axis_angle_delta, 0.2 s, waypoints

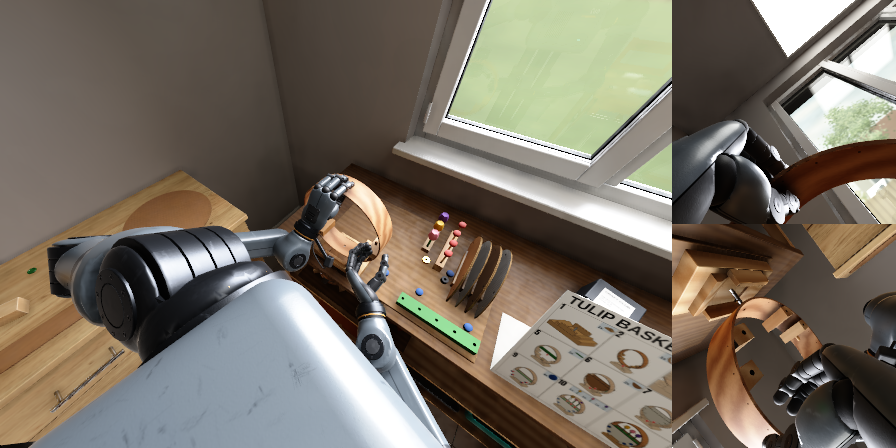R 382 211 235, 95 25 16, -21 95 -21, 30, tips 17 24 123, 26 70 125, 6 70 125, -15 70 121. L 414 357 359, 99 16 -2, -4 8 -100, 0, tips 17 -39 123, 24 -54 124, 6 -53 124, -13 -49 120. Base. Head 48 51. Camera 101 57 743, 42 46 -78, 74 -67 0

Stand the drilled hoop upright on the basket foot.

right position: 0.7 0.2 -0.3; rotation: 0.56 0.62 -0.56 3.6; thumb: 0.0 0.0 0.1; index: 0.0 -0.1 0.0; middle: 0.0 0.0 0.0; ring: 0.0 0.0 0.0
left position: 0.1 -0.2 -0.3; rotation: 0.46 0.53 -0.71 0.7; thumb: 0.6 -3.8 -2.3; index: -0.2 2.4 -1.3; middle: 0.0 1.0 -0.6; ring: 0.0 0.4 -0.2
base: 0.0 0.0 0.0
